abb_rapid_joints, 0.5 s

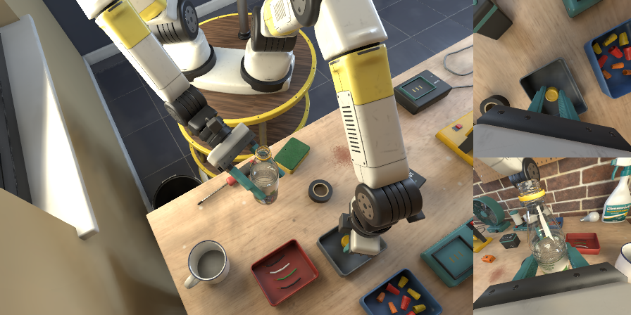R joints -5 33 27 130 -37 -32 -4, 527 238 142, 39 82 -42, 90 -43 0, 59. L joints 18 37 -16 90 2 50 62, 582 442 26, -1 0 -100, 100 7 -1, 30. Camera 811 303 745, -47 -22 -85, -26 96 -11
T_ROB_R: MoveAbsJ [-5.4,32.5,26.8,129.5,-36.9,-32.0,-3.9], vmax, fine, tool0;
T_ROB_R: g_MoveTo 59.0;
T_ROB_L: MoveAbsJ [17.6,37.4,-16.1,89.6,2.3,49.6,62.4], vmax, fine, tool0;
T_ROB_L: g_MoveTo 30.3;

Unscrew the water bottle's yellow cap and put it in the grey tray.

T_ROB_R: MoveAbsJ [-5.4,32.4,26.8,129.5,-37.0,-32.0,-3.9], vmax, fine, tool0;
T_ROB_R: g_MoveTo 48.8;
T_ROB_L: MoveAbsJ [18.1,37.9,-15.8,89.9,2.7,48.5,61.8], vmax, fine, tool0;
T_ROB_L: g_MoveTo 1.0;
